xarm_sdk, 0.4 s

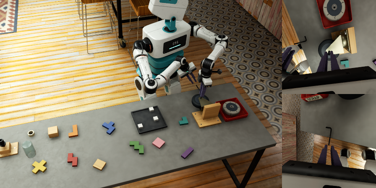R 305 83 909, 14 48 -87, -25 -83 -50, 15. L 506 -27 995, 1 0 -100, 92 -38 1, 12. Base. Camera 1441 -1108 2342, -60 38 -70, 54 84 0
right.set_servo_cartesian([305.3, 82.7, 908.7, -150.0, 0.1, -16.5])
right.set_gripper_position(100)
left.set_servo_cartesian([505.5, -26.5, 995.0, 179.7, -0.1, 67.5])
left.set_gripper_position(79)
base.move(0.0, 0.0, 0.0)

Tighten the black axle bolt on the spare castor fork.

left.set_servo_cartesian([505.5, -26.5, 985.8, 179.7, -0.1, 67.4])
left.set_gripper_position(47)
